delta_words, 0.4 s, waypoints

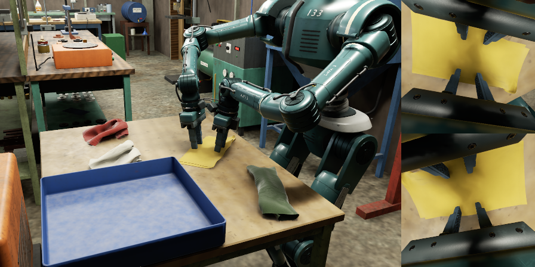R -5 496 1155, 14 99 -4, -37 1 -93, 34. L 73 493 1126, -14 99 5, 38 0 92, 34. Base. Camera 518, 1 37 93, 100 -2 0

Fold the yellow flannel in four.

R down 4 tipaway 0 L down 4 tipaway 0 B500500500
